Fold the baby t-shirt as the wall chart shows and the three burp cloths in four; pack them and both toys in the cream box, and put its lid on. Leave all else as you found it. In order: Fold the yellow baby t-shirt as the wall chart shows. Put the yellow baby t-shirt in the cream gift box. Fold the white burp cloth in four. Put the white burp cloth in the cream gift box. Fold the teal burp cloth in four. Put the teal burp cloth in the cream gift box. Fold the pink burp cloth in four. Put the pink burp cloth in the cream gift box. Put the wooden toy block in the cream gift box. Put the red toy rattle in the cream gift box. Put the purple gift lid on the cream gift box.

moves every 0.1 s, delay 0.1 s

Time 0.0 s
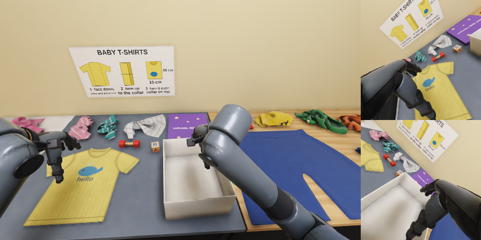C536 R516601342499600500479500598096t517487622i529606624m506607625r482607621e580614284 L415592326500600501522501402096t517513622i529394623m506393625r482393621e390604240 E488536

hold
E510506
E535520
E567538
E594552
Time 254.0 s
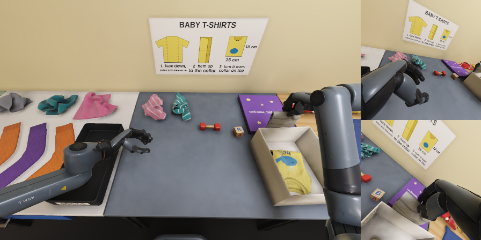C549 R608615358500600508497492600000t516544621i525559624m506559625r487553621e595611254 L466627332582558501500501400032t517478624i526429625m506429625r485429620e374574242 E500549

R500511475502500500500
R500511475
R499511475501499501500
R500510475
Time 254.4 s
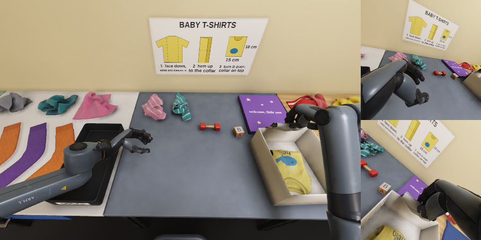C549 R608620347501599512497488599000t516544621i525559624m506559625r487553621e592615241 L466627332582558501500501400032t517478624i526429625m506429625r485429620e374574242 E500549

R500510474501500500500
R500511475
R499513476
R499514478498500500500
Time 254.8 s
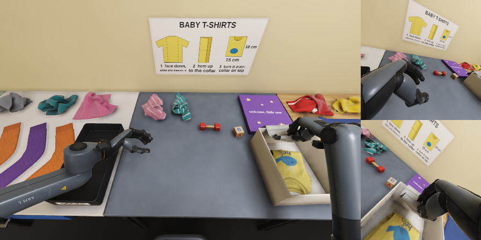C549 R608624336500599514497486599000t516544621i525559624m506559625r487553621e589617229 L466627332582558501500501400032t517478624i526429625m506429625r485429620e374574242 E500549

R500516478497500500500
R500517479497500500500
R500518480497500501500
R500518481497500500500
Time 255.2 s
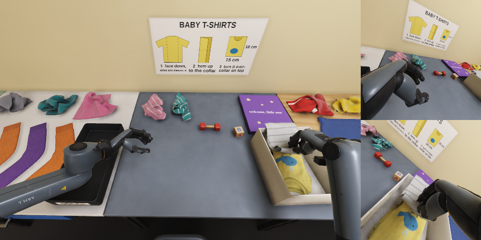C549 R608632326500599510497490599000t516544621i525559624m506559625r487553621e584617217 L466627332582558501500501400032t517478624i526429625m506429625r485429620e374574242 E500549

R500519482497500500500
R500521484496500500500
R500521485495500500500
R500520486496500500500
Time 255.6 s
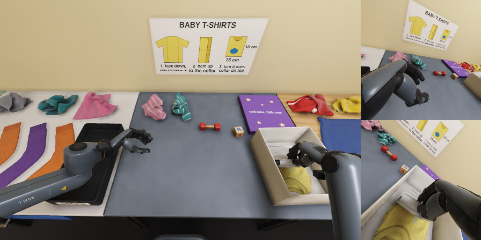C549 R608640319500600506497494600000t516544621i525559624m506559625r487553621e582617212 L466627332582558501500501400032t517478624i526429625m506429625r485429620e374574242 E500549

R500518489497500500500
R500514492497500500500
R500509495
R500505497
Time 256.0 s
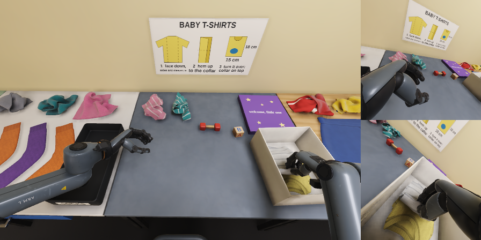C549 R608647314500600501497499600000t516544621i525559624m506559625r487553621e580616208 L466627332582558501500501400032t517478624i526429625m506429625r485429620e374574242 E500549

hold
hold
hold
R500502499502500500500
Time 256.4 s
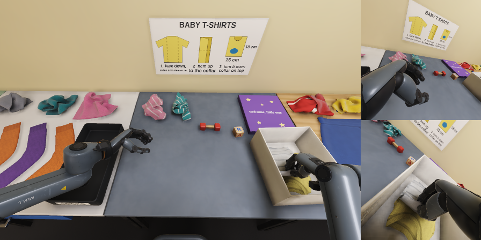C549 R608649313500600500497500600000t516544621i525559624m506559625r487553621e579616208 L466627332582558501500501400032t517478624i526429625m506429625r485429620e374574242 E500549

R500505497503500500500
R500507496504500500500
R500507496504499500500
hold
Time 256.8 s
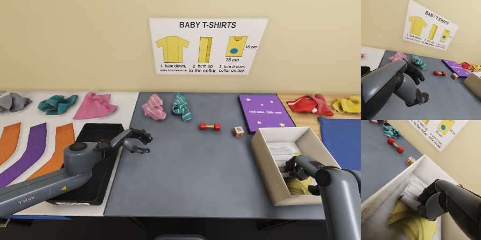C549 R608651312500600505497495600000t516544621i525559624m506559625r487553621e577616205 L466627332582558501500501400032t517478624i526429625m506429625r485429620e374574242 E500549

R500501499501500500500
hold
hold
Rt505521490i499484494m500491496r500501500
Rt503505497i500495497m500498498r499507500
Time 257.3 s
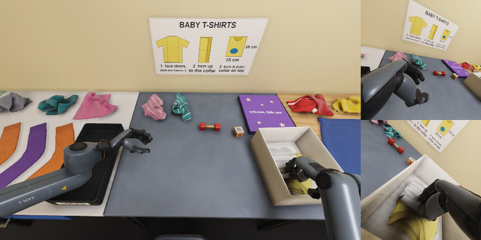C549 R608651312500600507496493600000t516544621i525559624m506559625r487553621e576616204 L466627332582558501500501400032t517478624i526429625m506429625r485429620e374574242 E500549

Rt501487502i501506500m500507500r499511500
Rt501480503i501511501m500510500r499514500
Rt500480503i501512501m500510500r499509500
Rt500489501i501506500m500505500r499506500
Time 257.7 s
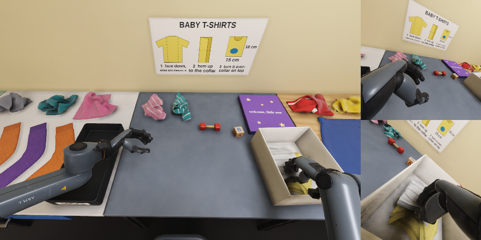C549 R608651312500600506496494600021t517529623i525567625m506567625r486566621e576616204 L466627332582558501500501400032t517478624i526429625m506429625r485429620e374574242 E500549

Rt500497500
hold
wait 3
R500497497499500501500
R499493494498500501500
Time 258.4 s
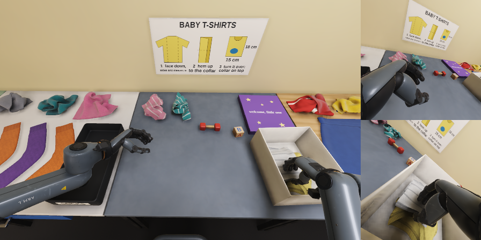C549 R608651312500600506496494600031t517523624i526570624m506570625r485570621e576616204 L466627332582558501500501400032t517478624i526429625m506429625r485429620e374574242 E500549

R499488493496500500500
R500484493495500500500e506499502
R500478498495500500500
R500475502496500500500
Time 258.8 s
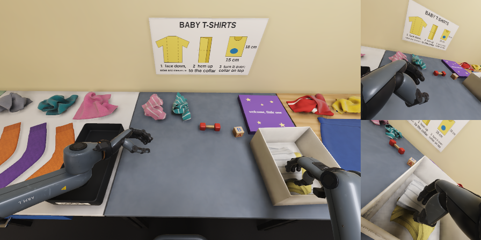C549 R608647309500600502497498600031t517523624i526570624m506570625r485570621e578615204 L466627332582558501500501400032t517478624i526429625m506429625r485429620e374574242 E500549

R500472506497500500500
R500473508497500500500
R500474510497499500500
R500477511
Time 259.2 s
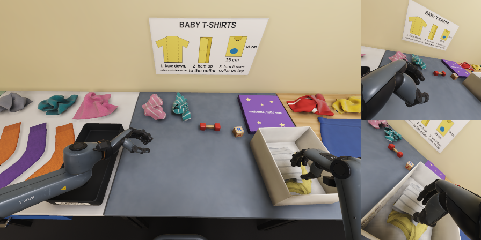C549 R607635311500600496496504600031t517523624i526570624m506570625r485570621e584614209 L466627332582558501500501400032t517478624i526429625m506429625r485429620e374574242 E500549

R499478513499499500500
R497479516499498500500
R496480519498498500500
R496482521498498500500
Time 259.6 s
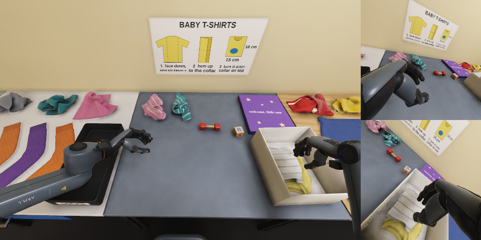C549 R607625316500600494494506600031t517523624i526570624m506570625r485570621e591614217 L466627332582558501500501400032t517478624i526429625m506429625r485429620e374574242 E500549

R495485521
R496488519500499500500
R497491515500499500500
R497493511
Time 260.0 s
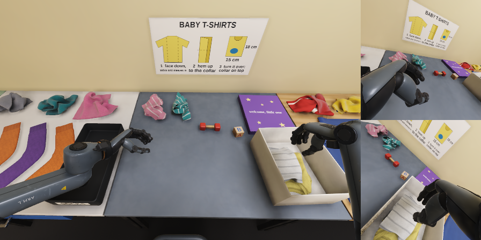C549 R605619325500600492492508599031t517523624i526570624m506570625r485570621e597612228 L466627332582558501500501400032t517478624i526429625m506429625r485429620e374574242 E500549

R499497506
R500499502500500500500
hold
hold
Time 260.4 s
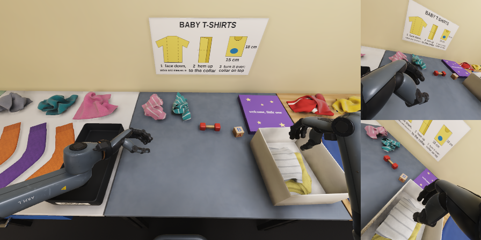C549 R604617328500600492491508599031t517523624i526570624m506570625r485570621e599611232 L466627332582558501500501400032t517478624i526429625m506429625r485429620e374574242 E500549

R497498501500500501500 L502500504501500501500
R494496502500500502500t500499500m500501500r500501500 L503500508502500503500
R490494504501500504500 L506501514504500506500
R487492506501500506500t500498500i500502500m500502500r500502500 L508502518506500509500
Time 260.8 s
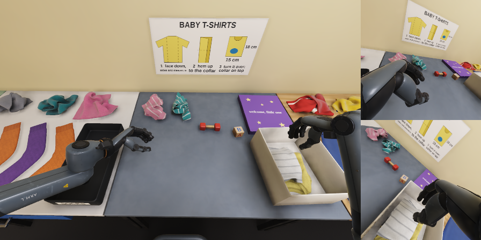C549 R603616328498600492491508599031t517523624i526570624m506571625r485571621e599611233 L467628335580560502500503400032t517478624i526429625m506429625r485429620e374573244 E500549

R485490507501500507500t500499500m500501500 L510503522508500511500e504492532
R484489507501500508500t500498500m500501500r500502500 L511504525508500511500
R483489507501500509500t500499500m500501500 L512504526508500512500
R483490506501501509500t500498500i500501500m500502500r500501500 L512505525508500512500
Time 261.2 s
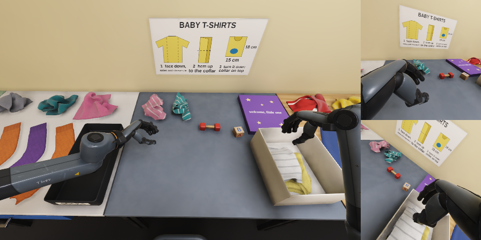C549 R595612331487599493490505599034t517521623i526572624m506572625r485573621e597613237 L471629345570571509499514401032t517478624i526429625m506429625r485429620e376571257 E500549

R483492505501501508500 L511506525509500512500
R483493505502500508500t500498500i500502500m500502500r500502500e490506509 L512507525509500512500
R483494505502500509500m500501500 L512507525509500512500
R483496504501501509500t500498500i500502500m500501500 L512508525509499512500
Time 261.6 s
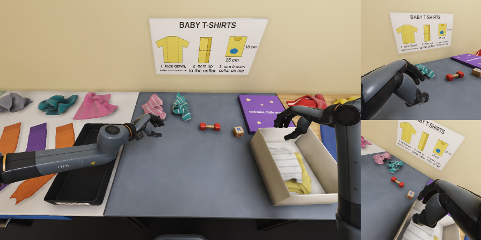C549 R587608334473596496491502600039t517519623i526574624m506575625r485575621e593615242 L476633358554582521495528404032t517478624i526429625m506429625r485429620e383571274 E500549

R484498504501500509500m500501500 L512508525508499512500
R484499503500500509500t500498500i500502500m500502500r500502500 L512508524508498511500e519505525
R484500503500500510500 L512509524508497509500
R484501503499500510500t500498500i500502500m500502500 L513511524507497509500
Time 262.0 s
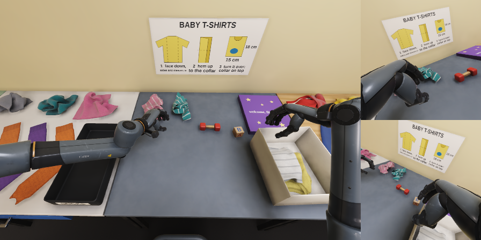C549 R580607335462592496491500600042t516518623i526576624m506576625r485576621e590617243 L480636368541586531492537407032t517478624i526429625m506429625r485429620e389573282 E500549

R485501503499500510500 L512513524507497509500
R485501503499500511500t500498500r500502500 L512514525508496508500
R485501502499500511500i500501500m500501500 L512515524507496508500e528515516
R485501502499500510500t500498500i500502500m500502500 L513516524507496508500e529513515
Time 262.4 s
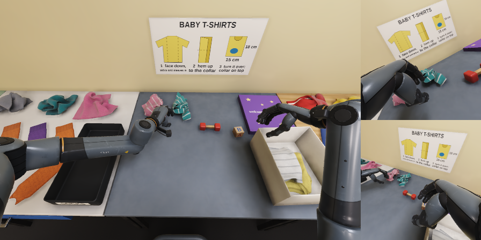C549 R573607337448585495491500600045t516516623i526577624m506578625r485578621e586619244 L485642379529586541492545411032t517478624i526429625m506429625r485429620e399579289 E500549

R485501502499500510500r500501500 L513516524508497509500e531514514
R485501502499500510500r500501500 L512518523507497509500e532515511
R487501501500501509500r500501500 L511516521506497507500e531514509
R489501500500500508500t500499500i500501500m500501500r500501500 L510515518506497506500e529512507
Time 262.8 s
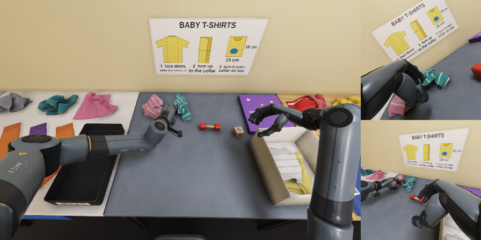C549 R566608337436577494491500600048t516514623i526579624m506579625r485579621e581621245 L489649390515585551490553416032t517478624i526429625m506429625r485429620e412586295 E500549

R492500500499500506500 L507511513505497505500
R495500500499500504500 L505507509503498504500
R497500500500500503500 L502504505
hold
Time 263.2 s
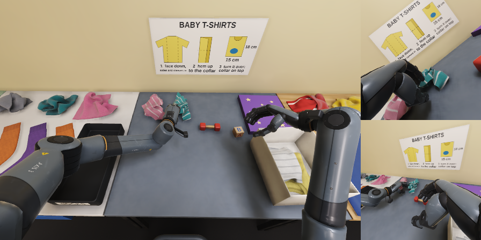C549 R562608337430571493491500600050t516514623i527580624m506580625r484580621e577622244 L492653396508582556489557419032t517478624i526429625m506429625r485429620e422590298 E500549

hold
hold
L501500501
R500500500 L502501503
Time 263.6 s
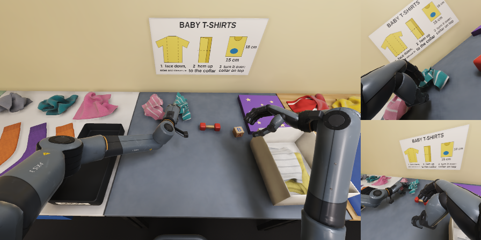C549 R562607337429571494491500600050t516514623i527580624m506580625r484580621e577622244 L492653396508582556489557419032t517478624i526429625m506429625r485429620e423590298 E500549

L502503506
L503504507501500500500
L503503509
L502503510
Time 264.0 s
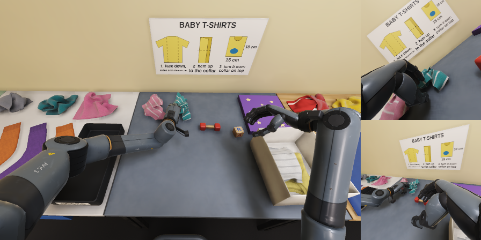C549 R562607337429571494491500600050t516514623i527580624m506580625r484580621e577622244 L493655398508582557489558419032t517478624i526429625m506429625r485429620e426591298 E500549

L502502511500501500500
L502502511
L502501510
L501501509
